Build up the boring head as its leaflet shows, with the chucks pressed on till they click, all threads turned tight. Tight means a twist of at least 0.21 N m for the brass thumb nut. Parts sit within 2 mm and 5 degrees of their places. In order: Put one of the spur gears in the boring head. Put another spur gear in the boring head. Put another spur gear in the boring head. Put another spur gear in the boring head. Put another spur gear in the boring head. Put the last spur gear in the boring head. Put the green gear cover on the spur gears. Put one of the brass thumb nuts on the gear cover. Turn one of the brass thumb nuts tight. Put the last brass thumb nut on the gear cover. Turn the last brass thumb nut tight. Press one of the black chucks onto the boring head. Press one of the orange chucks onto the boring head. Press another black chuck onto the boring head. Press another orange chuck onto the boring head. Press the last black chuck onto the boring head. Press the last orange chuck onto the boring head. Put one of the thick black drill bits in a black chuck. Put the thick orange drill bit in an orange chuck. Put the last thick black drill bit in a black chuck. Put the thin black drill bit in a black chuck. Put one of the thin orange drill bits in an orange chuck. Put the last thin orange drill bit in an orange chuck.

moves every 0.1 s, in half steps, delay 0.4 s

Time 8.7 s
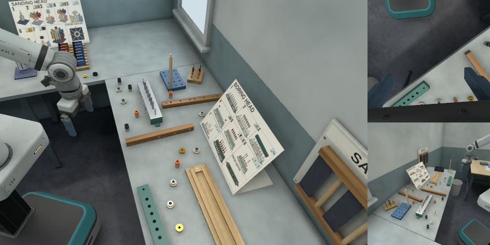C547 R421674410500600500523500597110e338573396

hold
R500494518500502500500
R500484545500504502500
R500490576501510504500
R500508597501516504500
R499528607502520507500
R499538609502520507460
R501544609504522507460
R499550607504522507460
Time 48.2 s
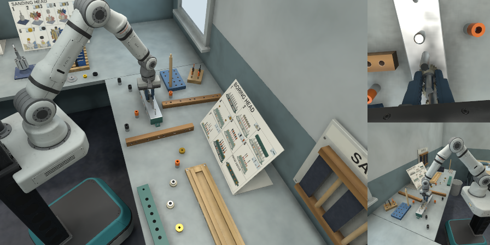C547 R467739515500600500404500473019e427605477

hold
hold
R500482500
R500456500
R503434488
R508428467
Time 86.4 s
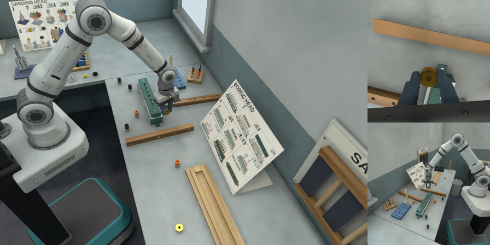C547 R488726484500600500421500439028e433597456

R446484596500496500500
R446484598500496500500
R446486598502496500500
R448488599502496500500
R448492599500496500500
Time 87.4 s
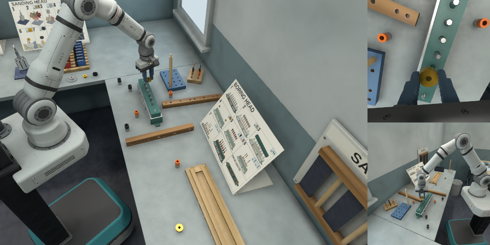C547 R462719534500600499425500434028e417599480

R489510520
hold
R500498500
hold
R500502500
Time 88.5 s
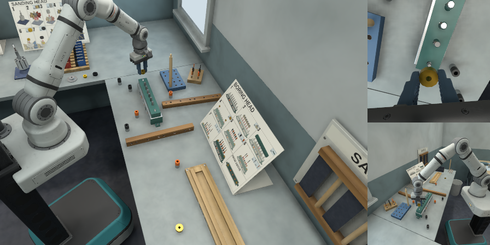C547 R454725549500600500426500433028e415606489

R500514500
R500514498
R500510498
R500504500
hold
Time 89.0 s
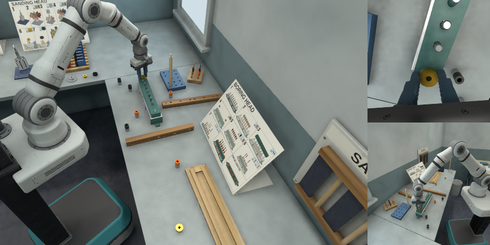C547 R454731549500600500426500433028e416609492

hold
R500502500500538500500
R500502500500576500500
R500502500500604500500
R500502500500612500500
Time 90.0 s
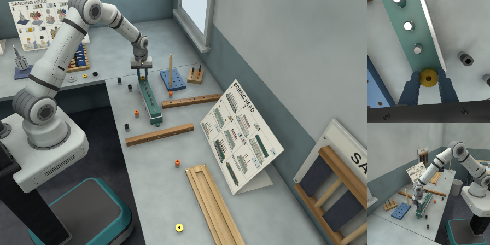C547 R454733549500600500402500520027e417610492

R498502500500618500500
R498502500500618500500
R498502501500618500500
R498502501500618500500
R498502501500618500500
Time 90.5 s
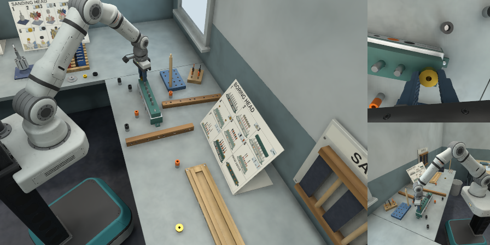C547 R454733549500600500467500594027e417610492

R498502501500618500500
R498502501500618500500
R497502503500618500500
R497500503500616500500
R497500503500616500500
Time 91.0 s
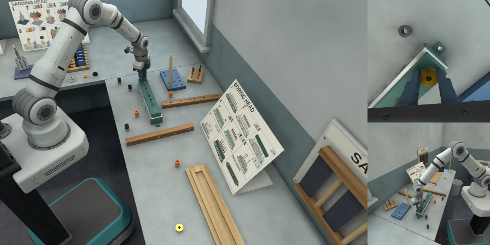C547 R454733548500600500564500577027e417610492

R499500504500612500500
R499500504500598500500
R499502504500576500510
R499500504500544500509
hold
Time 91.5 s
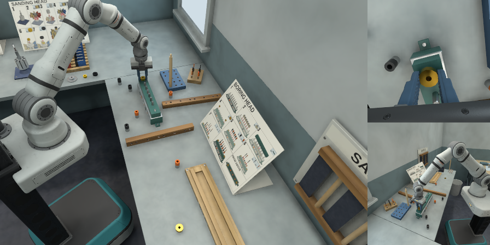C547 R454733548500600500600500497027e417610492

hold
R500500500500494500500
R500500498500464500500
R500500500500428500500
R500500500500400502500
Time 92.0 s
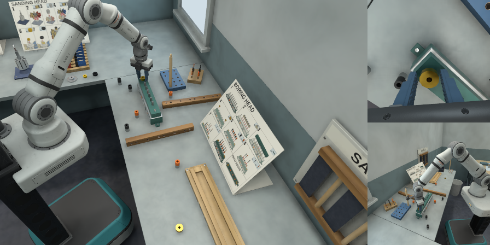C547 R454733549500600500593500463036e417610492

R500500500500388502500
R500500498500384500500
R500500500500384500500
R500498500500384500500
R500500500500384500500
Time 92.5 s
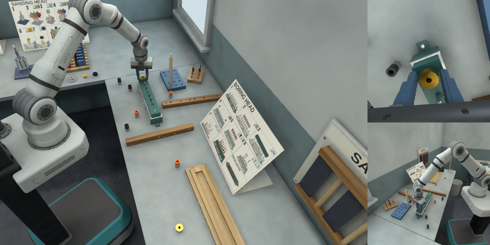C547 R454733549500600500594500534036e417610492

R500498500500384500500
R498498500500384502500
R500500500500384502500
R500500498500384500500
R500500498502384500500
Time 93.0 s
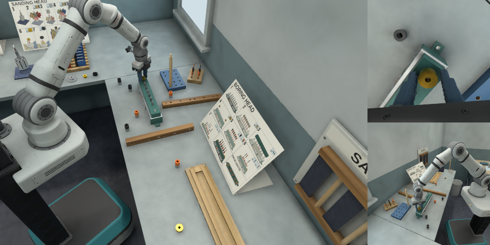C547 R454733549500600500530500595036e417610492

R498498500500384500500
R500500500500384500500
R500500500500384500500
R500500500500384502500
R500500500500382500500
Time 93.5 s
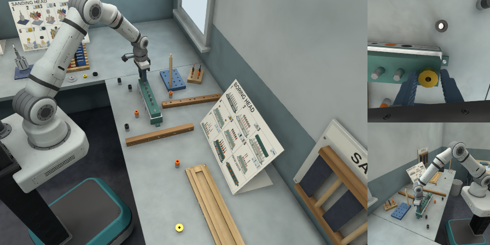C547 R454733549500600500434500575036e417610492

R500500500500382500500
R500500500500384500500
R500498500500384500500
R500500500500384500500
R500500500500384500500
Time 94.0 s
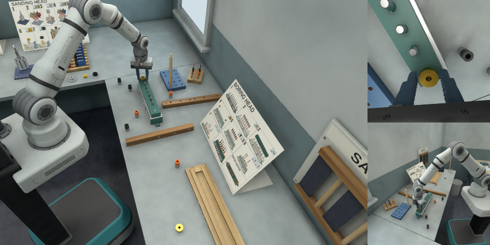C547 R454733549500600500402500482036e417610492

R500500500500384500500
R500498500500384500500
R498498500500384500500
R499500498500384502500
R500500500500388502500
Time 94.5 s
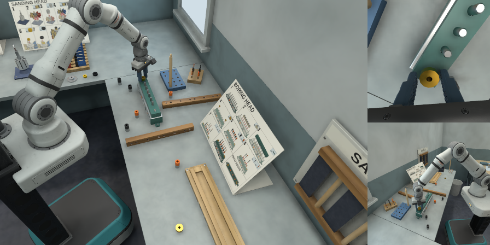C547 R454733549500600500463500407036e417610492

R502500500502404500500
R500500500502426500500
R499498498500458500500
R500500500500484500500
R500500500
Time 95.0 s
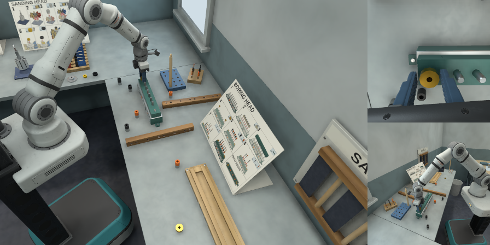C547 R454733549500600500556500417036e417610492

R500500500500500500464
hold
hold
hold
hold
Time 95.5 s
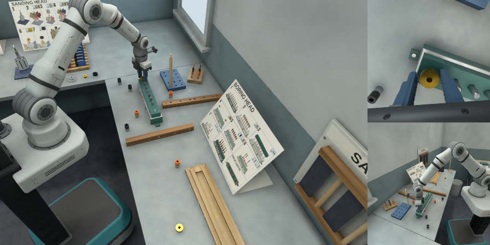C547 R454733549500600500571500429036e417610492

hold
R498500500500538500500
R498500500500576500500
R498500501500604500500
R498500501500612500500
R498500501500618500500
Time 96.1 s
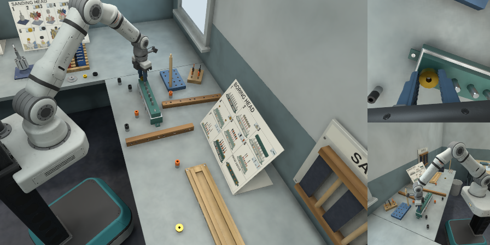C547 R454733549500600500565500424029e417610492

R498500501500618500500
R498500501500618500500
R498500501500618500500
R498500501498618500500
R498498501498618500500
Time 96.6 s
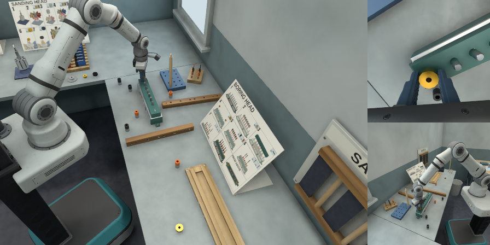C547 R454733549500600500475500403029e417610492

R500498502500618500500
R499498504500618500500
R499498504500618500500
R499498504500618500500
R500498502500618500500
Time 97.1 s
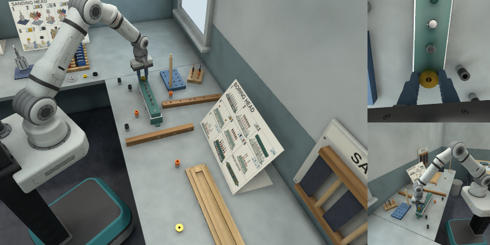C547 R454733548500600500404500471029e417610492

R500498502500618498500
R500498502500618498500
R500498502500618498500
R501498502500618498500
R501498502500618500500
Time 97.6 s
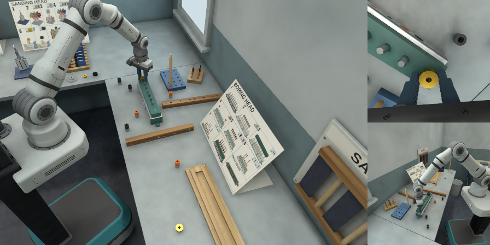C547 R454733548500600500425500566029e417610492

R501498502500618500500
R501498502498616500500
R501498502498616500500
R500498500498618500500
R500498500498618500500
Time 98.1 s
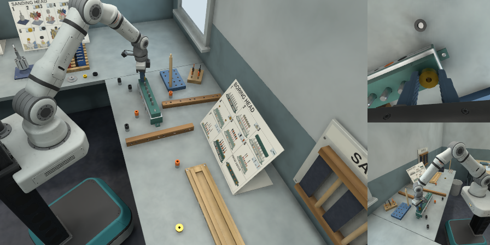C547 R454733549500600500518500598029e417610492

R500498500498616500500
R500498500498614500500
R500498500500612500500
R500498500500596500500
R500498500500576500510
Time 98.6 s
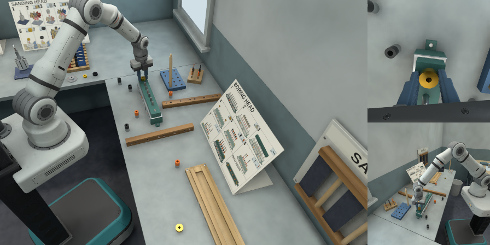C547 R454733549500600500593500536029e417610492

R500498500500544500507
hold
hold
R498500500500494500500
R498500500500462500500
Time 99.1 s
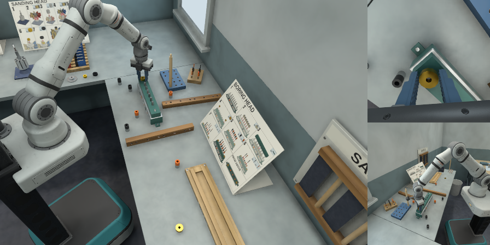C547 R454733549500600500593500463037e417610492

R500498500500426500500
R500498500500400500500
R500500500500390500500
R500500500500384500500
R500500500500384500500
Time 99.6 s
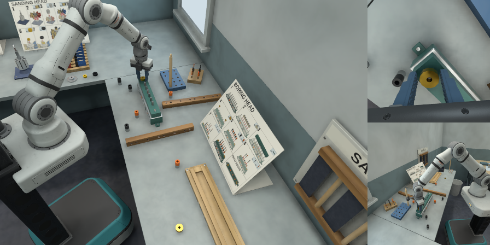C547 R454733549500600500599500486036e417610492

R500500498500384500500
R499500498500384500500
R500498500500384500500
R500498500500384502500
R500500500500384502500
